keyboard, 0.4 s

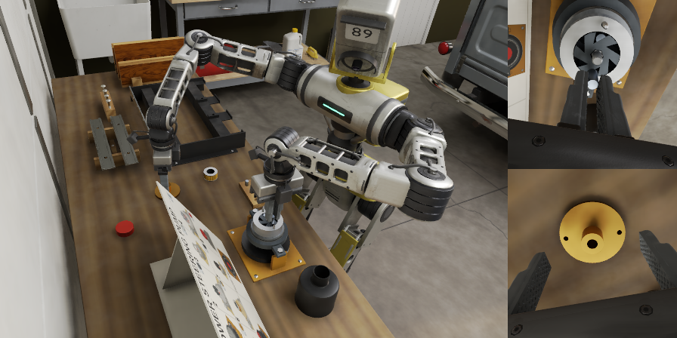R -214 772 898, 0 100 0, -11 0 99, 89. L 87 683 679, -1 100 -1, 91 1 41, 11. Base. Camera 828, 4 63 78, 100 -6 0

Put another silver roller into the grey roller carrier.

L> f5 s1 x3
